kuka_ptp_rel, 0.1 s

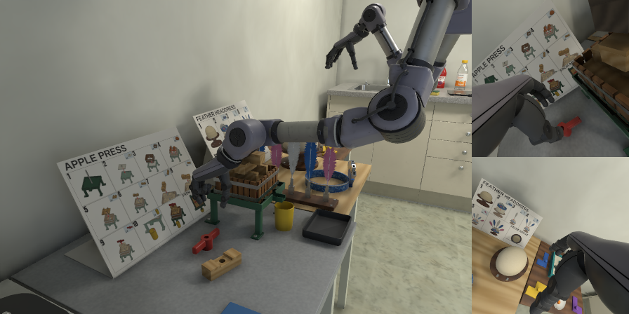R joints 15 14 133 14 -110 10, 458 -307 1209, 0 0 -100, 100 0 0, 96, tips 15 -12 123, 26 105 124, 5 106 125, -16 106 122, -40 102 103. L joints -3 30 83 24 -44 8, 459 495 909, 0 1 -100, -99 -16 0, 50, tips 15 -15 124, 23 -79 125, 5 -79 125, -11 -40 66, -27 -38 59. Torso joints 730. Base. Camera -114 1117 1314, 59 -74 -32, -79 -62 -1

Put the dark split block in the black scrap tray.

L: PTP_REL {A1 -0.82, A2 0.45, A3 5.38, A4 -1.32, A5 -4.14, A6 2.80}
L: GRIP(49.9)
